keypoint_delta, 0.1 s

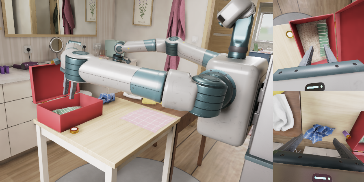R -145 398 1422, -20 97 14, -59 0 -80, 127. L -342 385 1094, -17 98 12, -78 -21 59, 44. Base. Camera 534, 2 30 95, 100 -7 0

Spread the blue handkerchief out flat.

R494509501473498480511498531 L523498497498499495496499509 B500500500
